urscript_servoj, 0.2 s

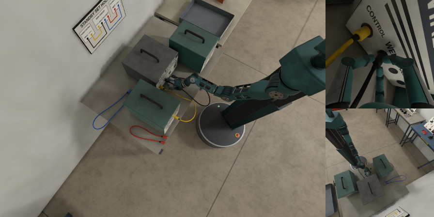R joints 59 22 69 38 -58 34, 438 -492 869, 40 -77 -50, -65 -62 43, 25, tips 0 -22 151, 14 8 149, -21 12 151. Torso joints 718. Base. Camera 729 41 2102, -11 -27 -96, -89 46 -3
servoj([1.0251, 0.3763, 1.2034, 0.6705, -1.0110, 0.5883])
rq_move(212)
set_thumb([0.000, -0.022, 0.151])
set_index([0.014, 0.008, 0.149])
set_middle([-0.021, 0.012, 0.151])
set_torso([0.718])
set_base([0.000, 0.000, 0.0000])

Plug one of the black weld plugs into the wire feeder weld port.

servoj([1.0274, 0.3467, 1.2282, 0.6770, -1.0141, 0.5771])
rq_move(210)
set_thumb([0.000, -0.024, 0.151])
set_index([0.016, 0.009, 0.151])
set_base([0.000, 0.000, -0.0002])
